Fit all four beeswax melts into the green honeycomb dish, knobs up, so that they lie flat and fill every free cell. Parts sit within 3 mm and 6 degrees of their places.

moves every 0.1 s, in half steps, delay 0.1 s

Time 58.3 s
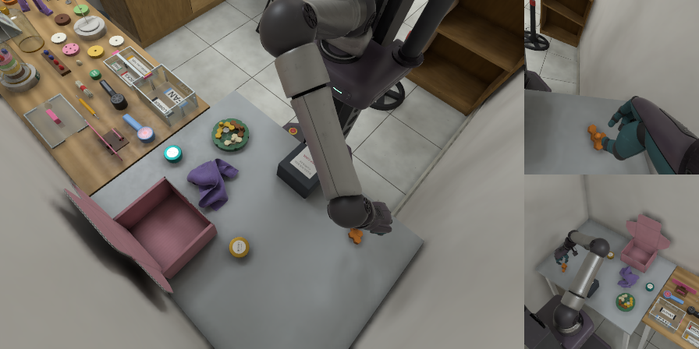C564 R571689306499600500598501521010t515529624i515565625m507543574r490540566l479539559e511589362

R500506503
R500504503
hold
hold
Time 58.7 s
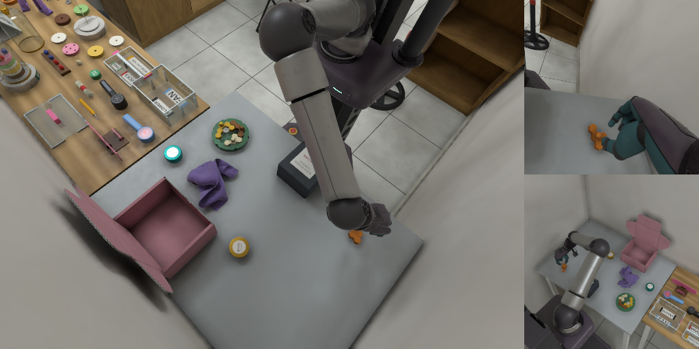C564 R571690306500600500598500521010t515529624i515565625m507543574r490540566l479539559e511590362

R501500501
hold
hold
R500498503
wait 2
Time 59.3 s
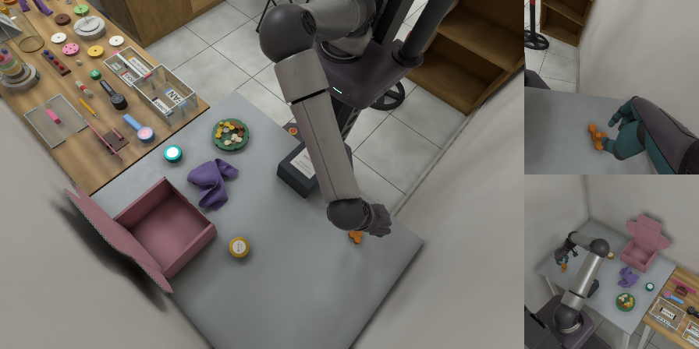C564 R571691306500600500598500521010t515529624i515565625m507543574r490540566l479539559e511590362

R498498504
R497498505
hold
hold
hold
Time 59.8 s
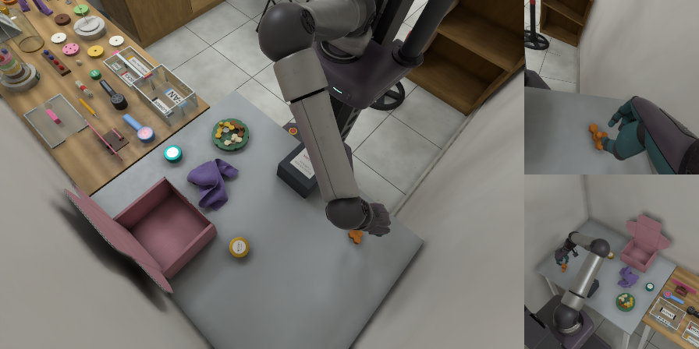C564 R571691306500600500598500521010t515529624i515565625m507543574r490540566l479539559e511590362

R503514503
R503528503
R501542501
R500544500
R500538503
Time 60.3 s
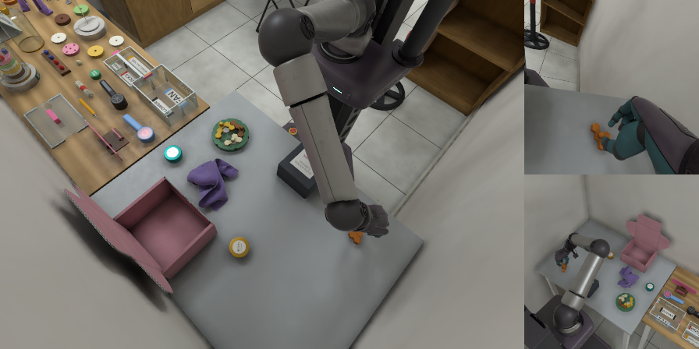C564 R571695306500600500598500521010t515529624i515565625m507543574r490540566l479539559e511594360

R500530503
R500520503
R500512503
hold
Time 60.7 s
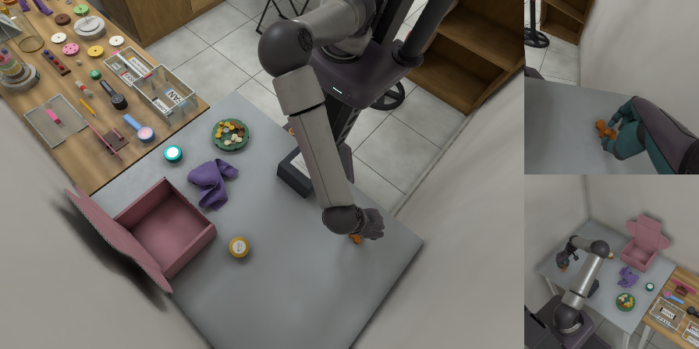C564 R571701306500600500598500521010t515529624i515565625m507543574r490540566l479539559e511597359

hold
Rt500504500i501495500
hold
Rt500504500i501495500
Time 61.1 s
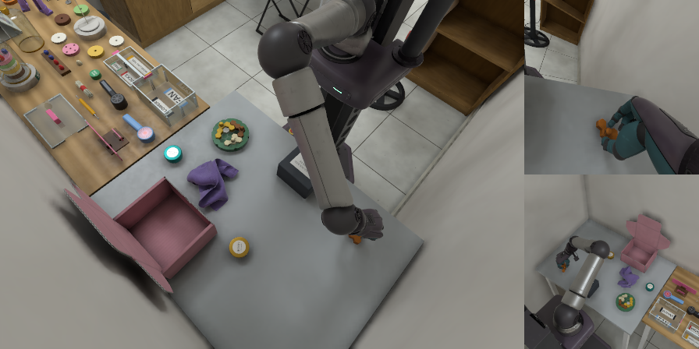C564 R571701306500600500598500521007t515530624i515563626m507543574r490540566l479539559e511597359

Rt500504500i501495500
Rt500504500i500495500
Rt500501499i500497499
Rt501506498i501493497m500500498r500500499l500501499
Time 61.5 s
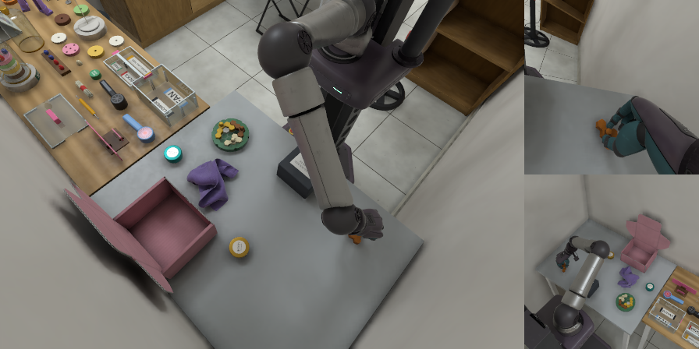C564 R571701306500600500598500521003t515533625i516559626m507543574r490540566l479539559e511597359

Rt501512496i502488495m500500497r500500497l500500497
Rt501515495i502487495l501500497
R500492503m500500497r500500497l501501497
R500482503m500500497r500500497l501501497
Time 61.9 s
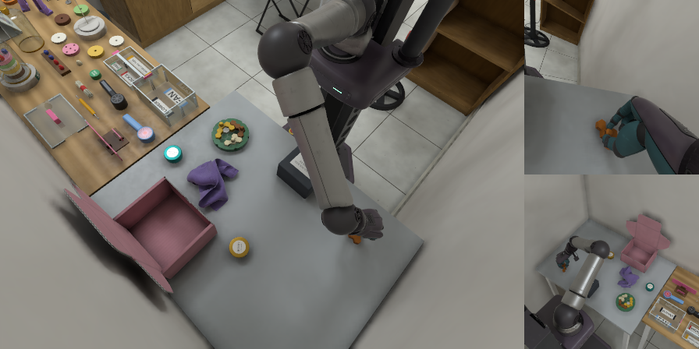C564 R571701306500600500598500521002t515534624i516558625m507543572r490540563l479539557e511597359

R500468503t501509497i501492497m500500497
R501458501t501505499i501495499m500500497r500500497l500500498
R501454501m500500497r500501497l500501498
R501454501m500500497
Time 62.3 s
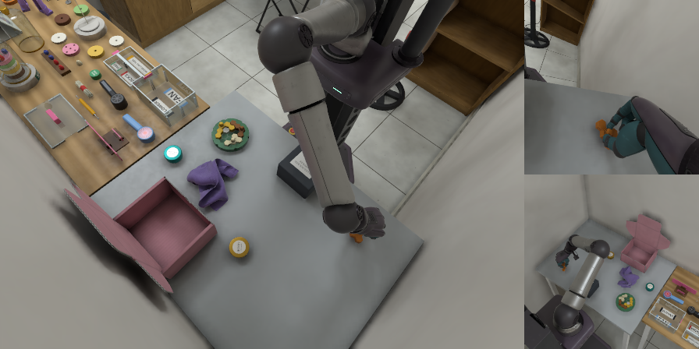C564 R571696306500600500598500521002t515534624i516559625m507544568r490540560l479540554e511593361

R500466503
hold
hold
hold
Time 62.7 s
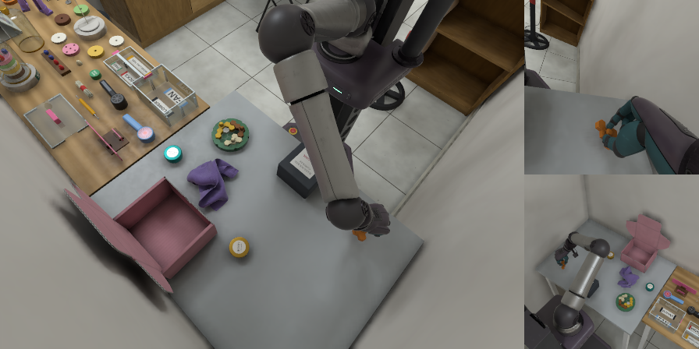C564 R571691306500600500598500521003t515533624i516558626m507544566r490541558l479541552e511591362

hold
R487486512500502500500
R472474525500506500500
R445462546500512500500
R422456563500516500500
